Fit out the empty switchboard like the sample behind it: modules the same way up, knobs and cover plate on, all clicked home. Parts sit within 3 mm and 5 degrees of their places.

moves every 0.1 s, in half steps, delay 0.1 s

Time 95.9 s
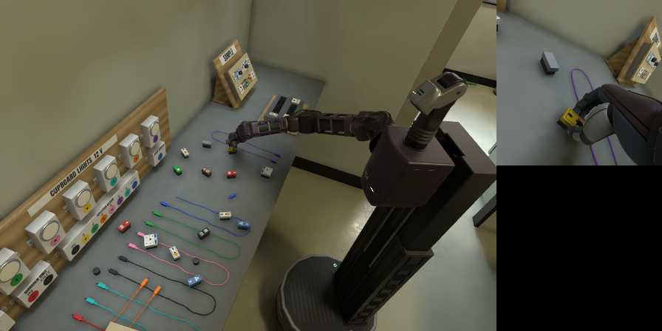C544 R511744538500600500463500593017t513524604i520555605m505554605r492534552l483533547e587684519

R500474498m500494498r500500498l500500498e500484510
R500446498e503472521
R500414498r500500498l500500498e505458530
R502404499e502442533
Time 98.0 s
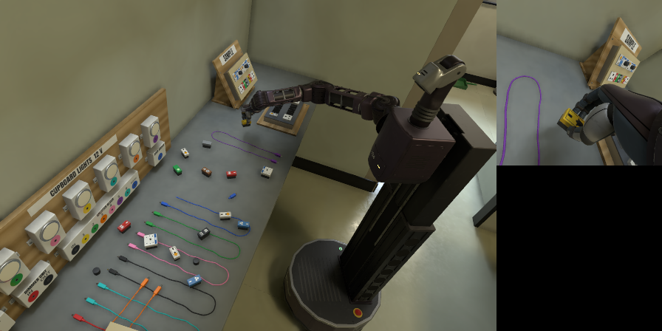C544 R530723576500600500463500593017t512524604i520555606m505554605r491535547l482535543e607669564

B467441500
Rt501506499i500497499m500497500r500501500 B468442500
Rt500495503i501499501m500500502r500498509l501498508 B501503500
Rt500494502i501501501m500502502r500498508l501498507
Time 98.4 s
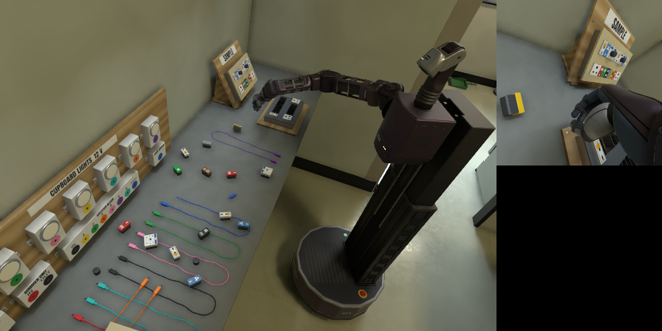C544 R542723598500600500463500593000t513536602i519549604m505548603r491536547l482535543e617669585

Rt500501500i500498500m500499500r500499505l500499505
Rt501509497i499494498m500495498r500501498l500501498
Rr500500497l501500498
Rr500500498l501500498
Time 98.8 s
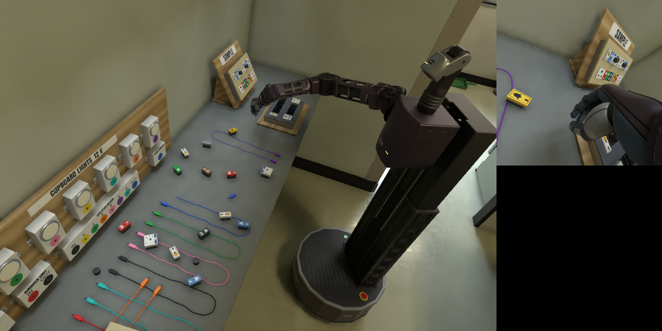C544 R535720579500600503463497593000t513536602i519546604m505546604r491534552l482533547e612669575

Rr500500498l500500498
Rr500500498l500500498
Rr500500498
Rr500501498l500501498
